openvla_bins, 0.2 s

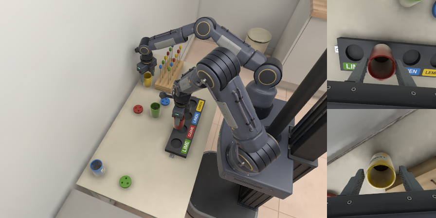R -94 -188 1331, -2 59 80, 71 -55 43, 70. L 76 44 1091, -2 59 80, 35 -75 56, 53. Base. Camera 1023, 2 -60 -80

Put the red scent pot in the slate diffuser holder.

128 128 128 128 128 128 162 140 132 135 128 128 128 114 128 128 128
